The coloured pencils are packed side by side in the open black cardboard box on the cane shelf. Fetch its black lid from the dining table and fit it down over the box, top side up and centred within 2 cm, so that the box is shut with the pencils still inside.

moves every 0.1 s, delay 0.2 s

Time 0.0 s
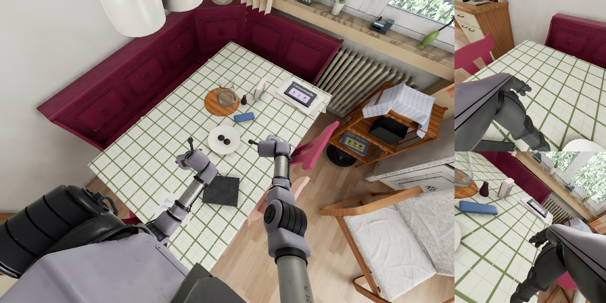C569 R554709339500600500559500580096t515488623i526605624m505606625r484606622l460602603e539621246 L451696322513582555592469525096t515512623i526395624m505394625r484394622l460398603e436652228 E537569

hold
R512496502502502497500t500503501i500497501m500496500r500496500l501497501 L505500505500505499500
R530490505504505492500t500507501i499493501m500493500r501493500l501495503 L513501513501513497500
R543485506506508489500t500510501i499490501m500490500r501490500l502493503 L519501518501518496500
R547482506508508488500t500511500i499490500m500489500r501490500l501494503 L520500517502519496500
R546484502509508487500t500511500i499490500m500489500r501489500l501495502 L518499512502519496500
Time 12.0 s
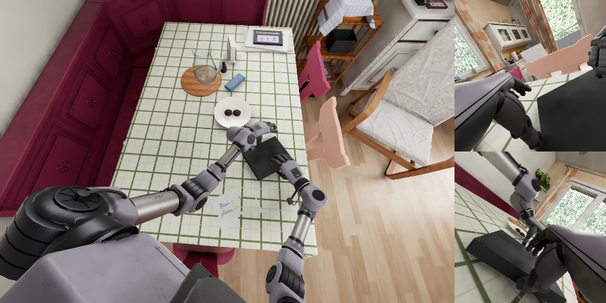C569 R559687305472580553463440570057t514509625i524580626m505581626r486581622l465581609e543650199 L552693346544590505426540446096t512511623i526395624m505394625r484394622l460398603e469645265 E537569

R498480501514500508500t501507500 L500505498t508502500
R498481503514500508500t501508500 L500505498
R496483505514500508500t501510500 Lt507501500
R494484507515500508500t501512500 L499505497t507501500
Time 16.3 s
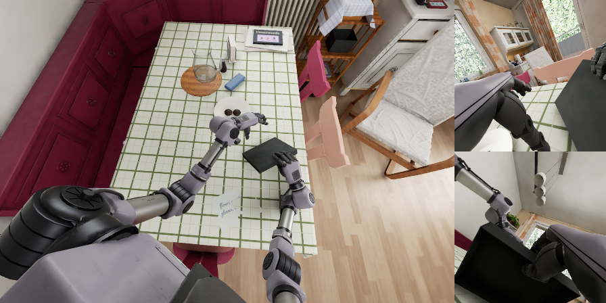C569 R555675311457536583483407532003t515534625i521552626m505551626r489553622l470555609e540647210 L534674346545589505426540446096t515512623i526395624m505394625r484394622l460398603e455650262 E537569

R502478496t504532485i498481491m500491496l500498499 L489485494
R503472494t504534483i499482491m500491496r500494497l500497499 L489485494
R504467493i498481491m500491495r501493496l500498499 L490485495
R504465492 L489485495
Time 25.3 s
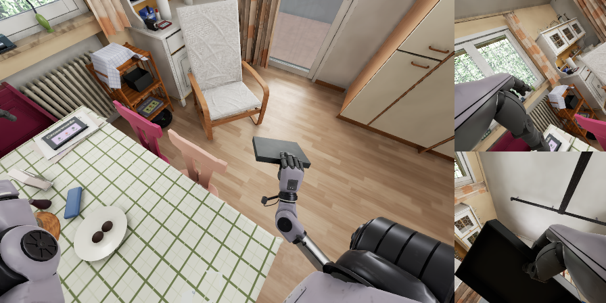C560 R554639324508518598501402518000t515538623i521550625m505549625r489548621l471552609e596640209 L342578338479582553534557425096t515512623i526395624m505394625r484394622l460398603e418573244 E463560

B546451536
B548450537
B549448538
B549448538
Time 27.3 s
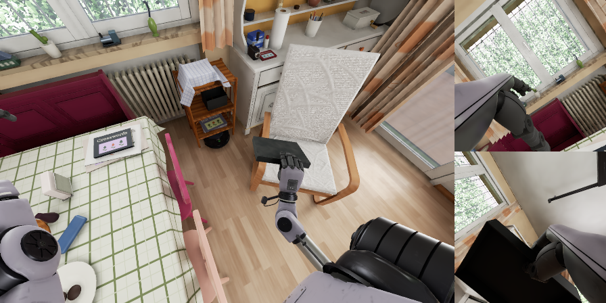C560 R554639324508518598501402518000t515538623i521550625m505549625r489548621l471552609e596640210 L342578338479582553534557425096t515512623i526395624m505394625r484394622l460398603e418574244 E463560

B551446539
B550447539
B548449538
B547450537
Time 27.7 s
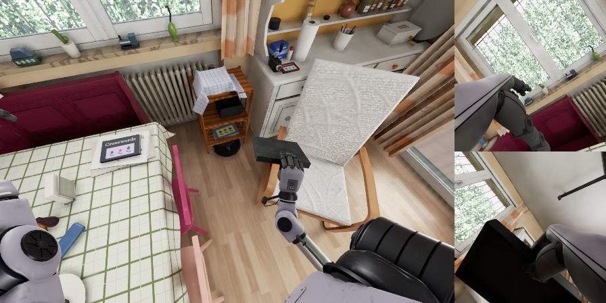C560 R554639324508518598501402518000t515538623i521550625m505549625r489548621l471552609e596640210 L342578338479582553534557425096t515512623i526395624m505394625r484394622l460398603e418573244 E463560

B547450536
Rt504530486 B546451536
B544453534
B541456533
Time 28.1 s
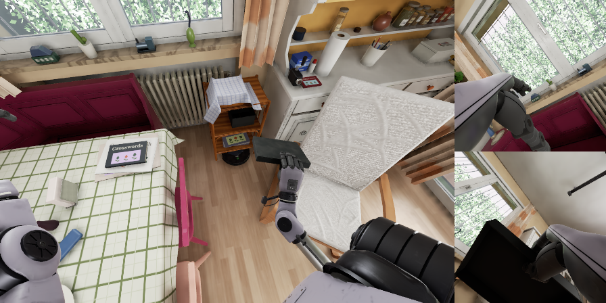C560 R554639324508518598501402518000t515538624i521550625m505549625r489548621l471552609e596640210 L342578338479582553534557425096t515512623i526395624m505394625r484394622l460398603e418573244 E463560

B540457532
B539459530
B537460529
B535462527
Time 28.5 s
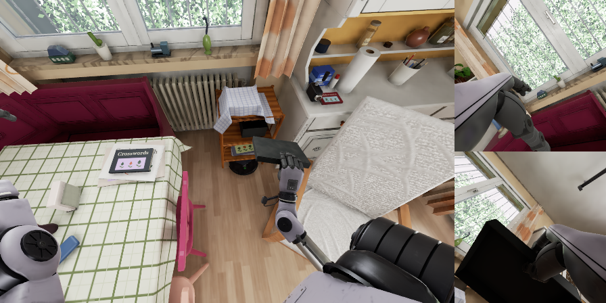C560 R554639324508518598501402518000t516537624i521550625m505549625r489548621l471552609e596640209 L342578338479582553534557425096t515512623i526395624m505394625r484394622l460398603e418573244 E463560

B532465526
B531466525
B529468523
B528470521
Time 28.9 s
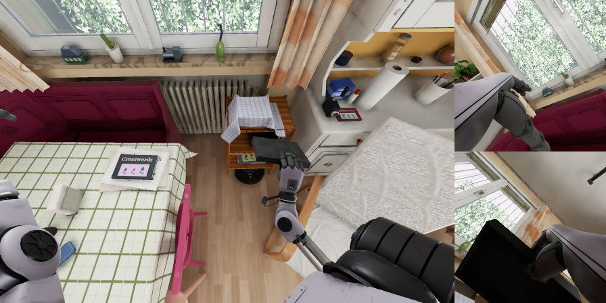C560 R554639324508518598501402518000t516537624i521550625m505549625r489548621l471552609e596640208 L342578338479582553534557425096t515512623i526395624m505394625r484394622l460398603e418573243 E463560

B525473519
B523475518
B520478516
B517481514
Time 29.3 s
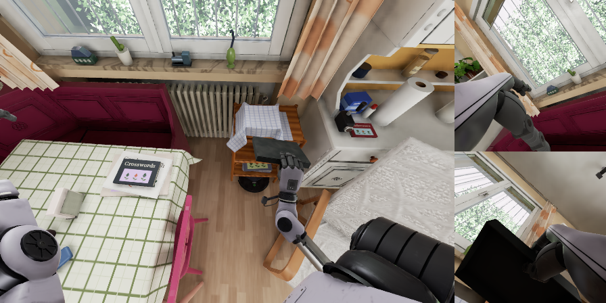C560 R554639324508518598501402518000t516537624i521550625m505549625r489548621l471552609e596640207 L342578338479582553534557425096t515512623i526395624m505394625r484394622l460398603e418573243 E463560

B515483512
B513485511
B509489509
B504495507
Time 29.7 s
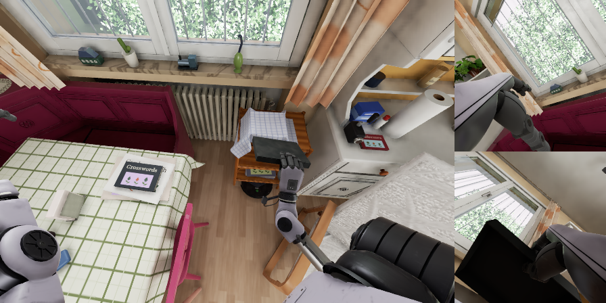C560 R554639324508518598501402518000t516537624i521550625m505549625r489548621l471552609e596640206 L342578338479582553534557425096t515512623i526395624m505394625r484394622l460398603e418573243 E463560

B500499505
hold
hold
hold
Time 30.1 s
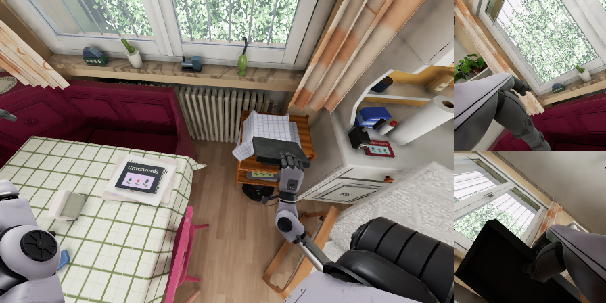C560 R554639324508518598501402518000t516537624i521550625m505549625r489548621l471552609e596640205 L342578338479582553534557425096t515512623i526395624m505394625r484394622l460398603e418573242 E463560

hold
hold
hold
R500502500 L500502500
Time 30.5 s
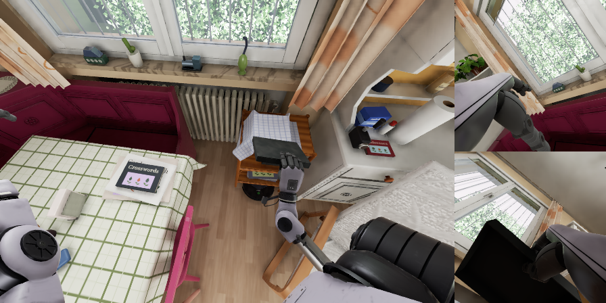C560 R554639324508518598501402518000t516537624i521550625m505549625r489548621l471552609e596640205 L342578338479582553534557425096t515512623i526395624m505394625r484394622l460398603e418573242 E463560

R500506500e500506500 L500506500e500506500
R500511500e501512500 L500511500e500511500
R500514500e501516500 L500514500e500514500
R500516500e500517500 L500516500e500517500
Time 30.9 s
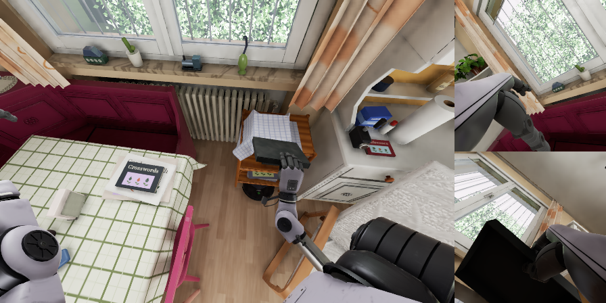C560 R554639324508518598501402518000t516537624i521550625m505549625r489548621l471552609e596640205 L342578338479582553534557425096t515512623i526395624m505394625r484394622l460398603e418574242 E463560

R500520500e499520500 L500521500e500521500
R500524500e499522500 L500525500e500525500
R500527500e498523500 L500527500e500527500
R500526500e498523500 L500526500e500525500
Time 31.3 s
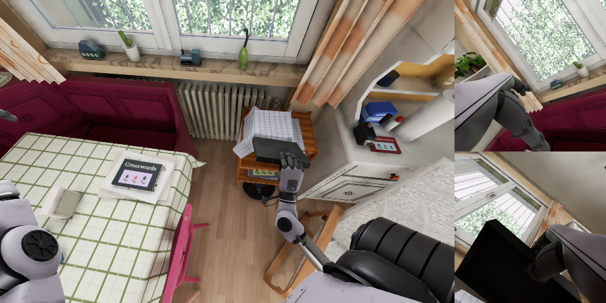C560 R554639324508518598501402518000t516537624i521550625m505549625r489548621l471552609e595640205 L342579338479582553534557425096t515512623i526395624m505394625r484394622l460398603e418574242 E463560

R500522500e499522500 L500522500e500523500
R500520500e500521500 L500520500e500521500
R500520500e500520500 L500520500e500520500
R500520500e500520500 L500520500e500520500
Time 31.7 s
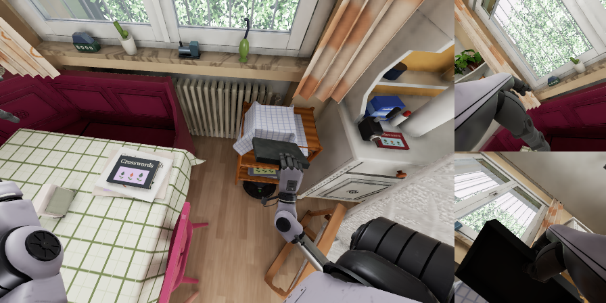C560 R554640324508518598501402518000t516537624i521550625m505549625r489548621l471552609e595640205 L342580338479582553534557425096t515512623i526395624m505394625r484394622l460398603e418575242 E463560

R500521500e500521500 L500521500e500521500
R500522500e500522500 L500522500e500522500
R500521500e500522500 L500521500e500521500
R500521500e500522500 L500522500e500522500
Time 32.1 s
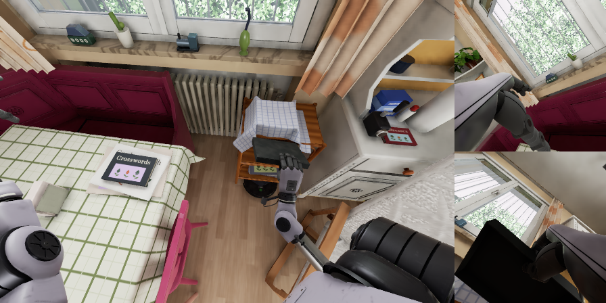C560 R554641324508518598501402518000t516537624i521550625m505549625r489548621l471552609e595640205 L342580338479582553534557425096t515512623i526395624m505394625r484394622l460398603e418575242 E463560

R500521500e501522500 L500521500e500521500
R500522500e500522500 L500523500e500523500
R500521500e500521500 L500521500e500521500
R500521500e500521500 L500521500e500521500
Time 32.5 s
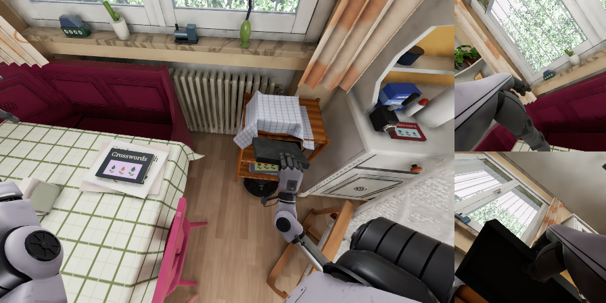C560 R554640324508518598501402518000t516537624i521550625m505549625r489548621l471552609e595640205 L342580338479582553534557425096t515512623i526395624m505394625r484394622l460398603e418575242 E463560

R500522500e500521500 L500521500e500521500
R500521500e500521500 L500521500e500521500
R500521500e500522500 L500521500e500521500
R500521500e500522500 L500521500e500522500
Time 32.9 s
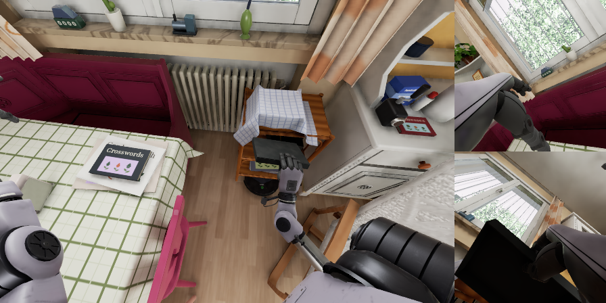C560 R554641324508518598501402518000t516537624i521550625m505549625r489548621l471552609e595640205 L342580338479582553534557425096t515512623i526395624m505394625r484394622l460398603e418575242 E463560

R500522500e500522500 L500522500e500522500
R500521500e501522500 L500522500e500522500
R500522500e500522500 L500523500e500522500
R500522500e500521500 L500522500e500522500
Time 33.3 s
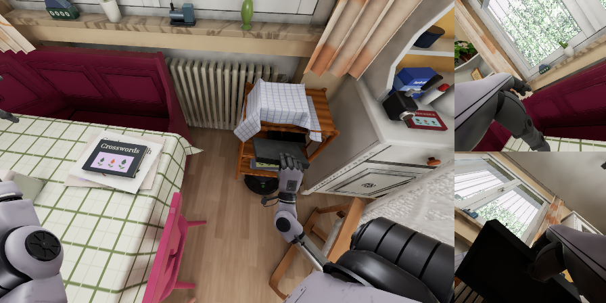C560 R554640324508518598501402518000t516537624i521550625m505549625r489548621l471552609e595640205 L342580338479582553534557425096t515512623i526395624m505394625r484394622l460398603e418575242 E463560

R500522500t502530486e500521500 L500522500e500522500
R500520500e500521500 L500520500e500520500
R500520500e500521500 L500520500e500520500
R500520500e500521500 L500520500e500520500
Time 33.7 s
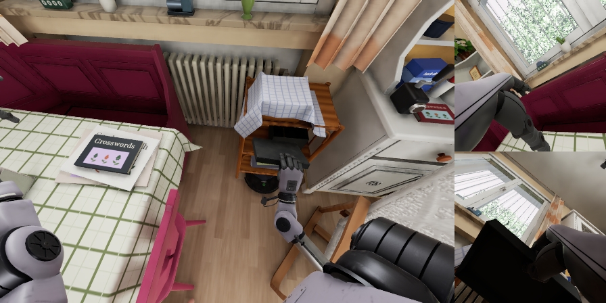C560 R554640324508518598501402518000t515537624i521550625m505549625r489548621l471552609e595640205 L342580338479582553534557425096t515512623i526395624m505394625r484394622l460398603e418575242 E463560

R500521500e500521500 L500521500e500521500
R500522500e500521500 L500522500e500522500
R500520500e500521500 L500520500e500520500
R500519500e501521500 L500519500e500519500
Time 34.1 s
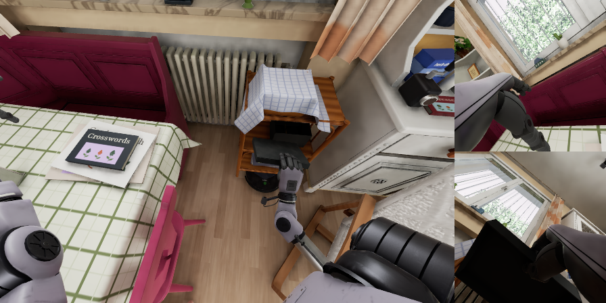C560 R554640324508518598501402518000t515537624i521550625m505549625r489548621l471552609e595640205 L342580338479582553534557425096t515512623i526395624m505394625r484394622l460398603e418575242 E463560

R500516500e503520500 L500516500e500517500
R500513500e503517501 L500513500e500514500
R500508500e502511500 L500508500
R500505500 L500504500
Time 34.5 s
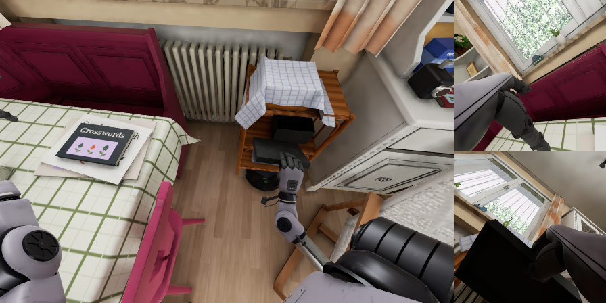C560 R554639324508518598501402518000t515537624i521550625m505549625r489548621l471552609e595640205 L342578338479582553534557425096t515512623i526395624m505394625r484394622l460398603e418573242 E463560

hold
hold
hold
hold
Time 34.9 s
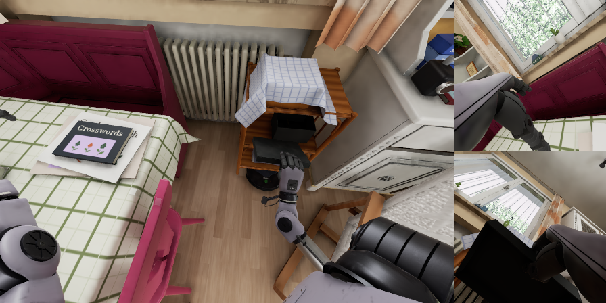C560 R554639324508518598501402518000t515537624i521550625m505549625r489548621l471552609e595639205 L342578338479582553534557425096t515512623i526395624m505394625r484394622l460398603e418573242 E463560

R518507504505501497500
R537513508510501495500
R548514512512501493500
R548514513512501493500
R540513514511502495500
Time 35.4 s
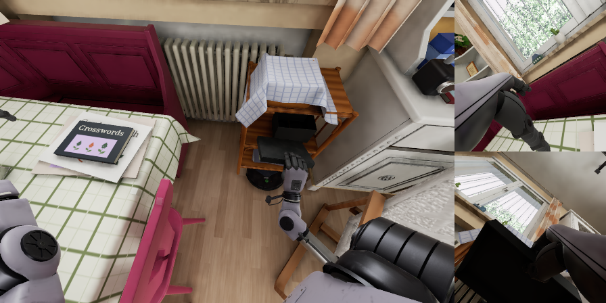C560 R564642326509509599497400509000t515537624i521550625m505549625r489548621l471552609e612635217 L342578337479582553534557425096t515512623i526395624m505394625r484394622l460398603e418573242 E463560

R532512518509502496500
R523508527506502497500
R515504535
R511503540501501500500
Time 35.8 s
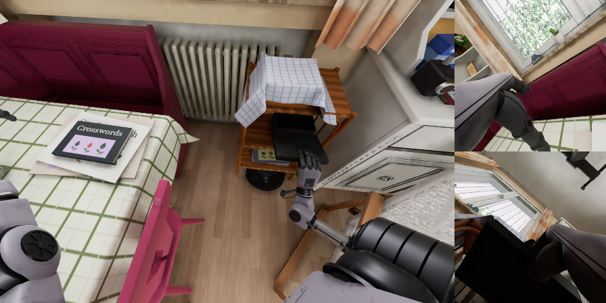C560 R580647333510494599489401495000t515537624i521550625m505549625r489548621l471552609e621632232 L342578337479582553534557425096t515512623i526395624m505394625r484394622l460398603e418573242 E463560

R508503541
R507503540
R507503540
R508503541
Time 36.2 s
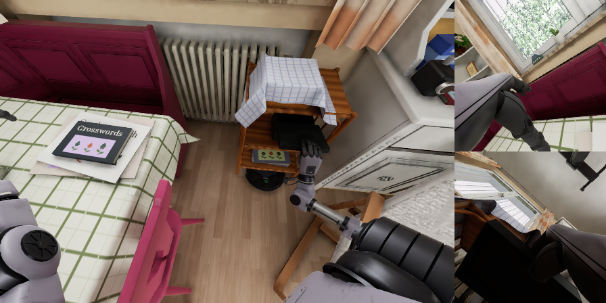C560 R584648349511492599488401493000t515537624i521550625m505549625r489548621l471552609e620634246 L342578338479582553534557425096t515512623i526395624m505394625r484394622l460398603e418574242 E463560

R508503541
R507503538501500500500
R506504534t504530486
R504506525
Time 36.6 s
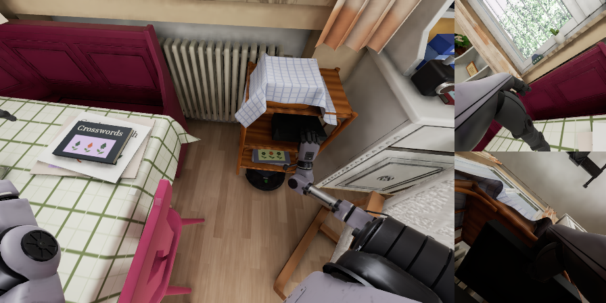C560 R587649366511492599488401493000t515537624i521550625m505549625r489548621l471552609e615636258 L342578338479582553534557425096t515512623i526395624m505394625r484394622l460398603e418574242 E463560

R503508516
R502510508
R501510503t502523490i499485493m500495497r500495497
R499512500t501508497i500495498m500498499r500498499
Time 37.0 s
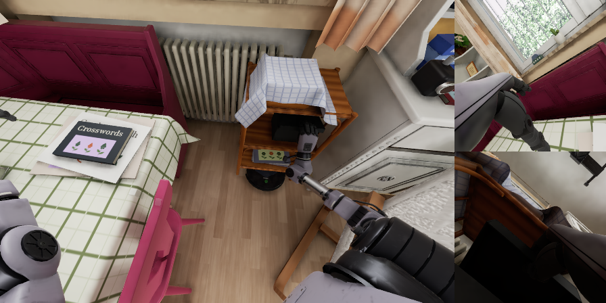C560 R589652376511491599488401492000t515537624i521550625m505549625r489548621l471552609e609639264 L342578338479582553534557425096t515512623i526395624m505394625r484394622l460398603e418574242 E463560

R499514499499500500500t500499500i500501500m500501500r500501500
R499516498l500501500
R500517498
R499516498498500501500t500501500i500499500m500500499r500500499l500502500
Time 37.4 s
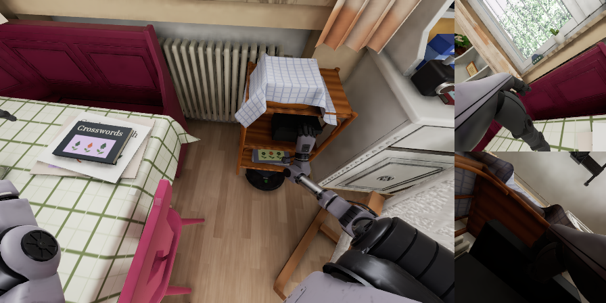C560 R589657376511491599488401492001t516536624i521552626m505551626r489550622l471552609e605642264 L342578338479582553534557425096t515512623i526395624m505394625r484394622l460398603e418574242 E463560

R499515498t500500499i500501499m500501499r500502499l499503500
R500514498t499497499i501506498m500507499r499508500l499506500
R500513498t499494499i501507496m500510499r499512499l498511501
R499512498t499490500i502516499m500512499r498517499
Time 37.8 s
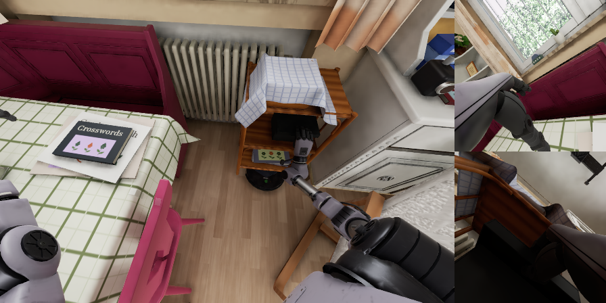C560 R589663375511492599489401493010t516531624i521556626m505555626r489554622l470555609e600645264 L342578338479582553534557425096t515512623i526395624m505394625r484394622l460398603e418574242 E463560

R499509498t499496500i501509499m500508499r499507500l499505500
R500506499498500502500t500497500i500505501m500504500r500503501l499504500
R501503499496500504500t500497500i500501501m500504501r500502501l499506500
R502502498496500505500t500494501i500505502m500506501r499506500l498509500
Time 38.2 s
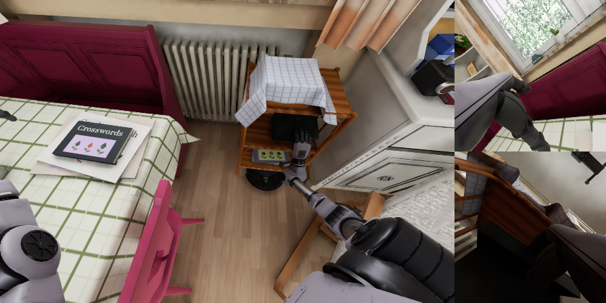C560 R588667374511493599489401494030t515523624i522569624m505567624r487568621l468564609e597646264 L342578338479582553534557425096t515512623i526395624m505394625r484394622l460398603e418574242 E463560

R502502498496500505500t500491501i501508501m500510501r499510500l498511500
R501502498496500505500t500489500i501510500m500511500r499511500l498511500
R500501496495500505500t500489500i501510500m500510500r499510500
R500500489491501504500t500493500l499506500
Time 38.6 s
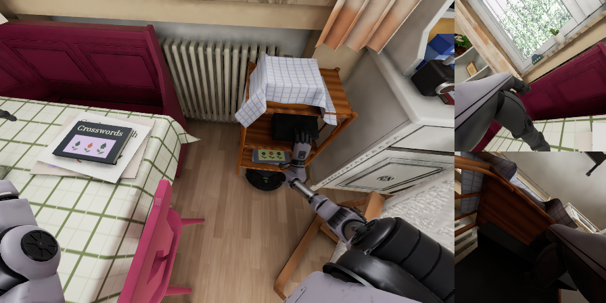C560 R589669373511500599496400500043t515517625i523574626m505575626r487575622l466575609e600645262 L342578338479582553534557425096t515512623i526395624m505394625r484394622l460398603e418574242 E463560

R499499482486501503500t500498500l499504500
R499496480483500502500t500501500
R499493484483499502500t500502500
R497487495482499502500 L500500501
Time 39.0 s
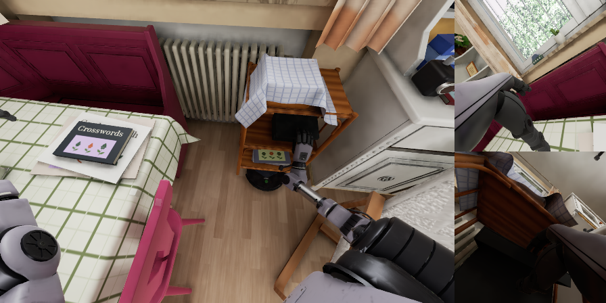C560 R589669368512516598502401516059t515509625i524583626m505582626r486583622l464583610e613639254 L342578338479582553534557425096t515512623i526395624m505394625r484394622l460398603e418573242 E463560

R496483504482499502500
R497482508481500502500
R497484507482500502500
R498490503488500501500
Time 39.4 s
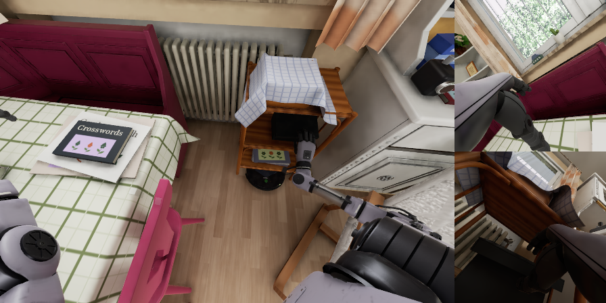C560 R588665366510540591505408540058t515510625i524583626m505583626r486583622l464583610e630619264 L342578338479582553534557425096t515512623i526395624m505394625r484394622l460398603e418573242 E463560

hold
hold
hold
R500500501500500500500
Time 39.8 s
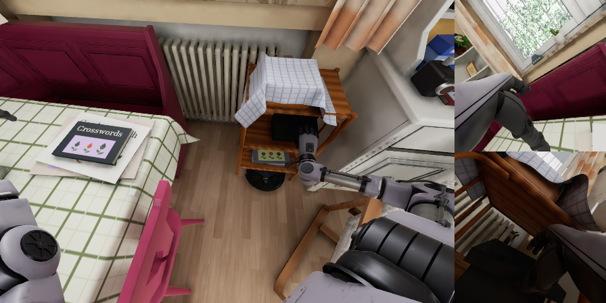C560 R587662367510553584506415553058t515510625i524583626m505583626r486583622l464583610e634609272 L342578338479582553534557425096t515512623i526395624m505394625r484394622l460398603e418573242 E463560

hold
R500500504498500500500
R499500508495500501500
R499499512495500501500
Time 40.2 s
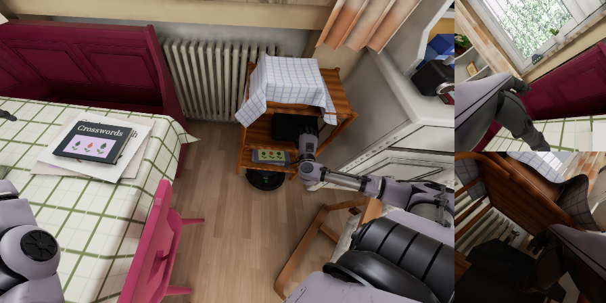C560 R587662367510553584506415553058t515510625i524583626m505583626r486583622l464583610e634608273 L342578338479582553534557425096t515512623i526395624m505394625r484394622l460398603e418573242 E463560

R500498513
R500499512
R501499512
R501499512
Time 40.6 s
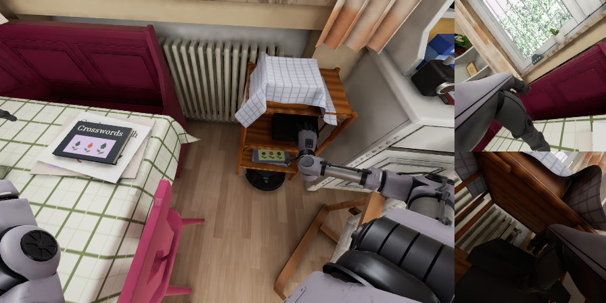C560 R587661372509557581507418557058t515510625i524583626m505583626r486583622l464583610e633606277 L342578338479582553534557425096t515512623i526395624m505394625r484394622l460398603e418573242 E463560

R501498512
R501499512
R501499512
R500499510
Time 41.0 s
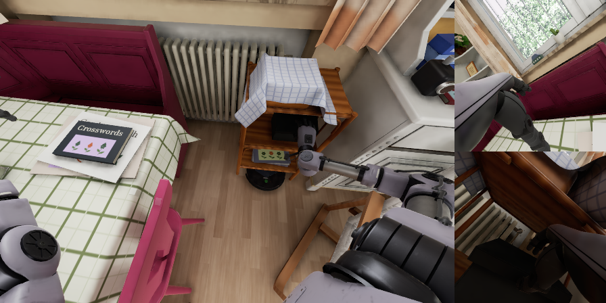C560 R587661377509557581507418557058t515510625i524583626m505583626r486583622l464583610e632607279 L342578338479582553534557425096t515512623i526395624m505394625r484394622l460398603e418573242 E463560

R500500508
R500500508
R501500508t501501500
R501500506
